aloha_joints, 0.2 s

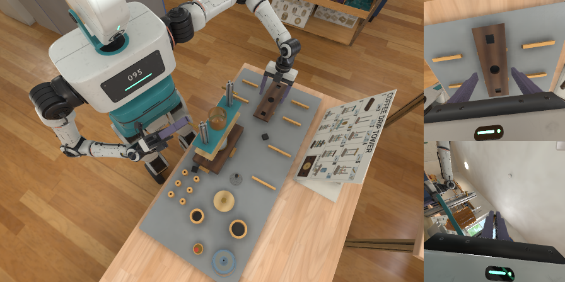R joints -13 21 -35 126 -31 30 -10, 318 43 336, 36 74 57, 25 -66 71, 7. L joints 95 95 -113 100 -84 68 -68, 341 504 73, 6 -16 -99, 94 35 0, 98. Torso joints 389. Base. Camera 668 -91 970, -34 22 -91, 64 77 -5
[1.650, 1.659, -1.979, 1.738, -1.467, 1.178, -1.183, 0.77, -0.234, 0.363, -0.606, 2.197, -0.538, 0.527, -0.170, 0.05, 0.389, 0.000, 0.000, 0.000]

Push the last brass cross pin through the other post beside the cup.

[1.650, 1.660, -1.979, 1.739, -1.468, 1.178, -1.183, 0.77, -0.214, 0.360, -0.611, 2.189, -0.540, 0.512, -0.159, 0.00, 0.389, 0.000, 0.000, 0.000]
